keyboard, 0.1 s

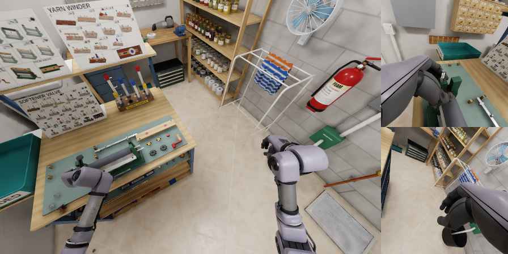R 357 560 257, 2 100 5, 14 -5 99, 16, tips 15 31 124, 22 63 125, 5 62 125, -11 40 66, -27 38 59. L -577 669 200, -33 74 59, 87 0 49, 33, tips 15 -24 124, 23 -72 126, 5 -72 126, -12 -42 60, -27 -38 55. Base. Head 0 55. Camera 852, 0 82 57, 100 0 0

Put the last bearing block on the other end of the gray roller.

L> d4 r6 s13 k1 l1 z4 thumb 0 2 0 index 0 -1 -1 middle 0 -3 0 ring 0 0 2
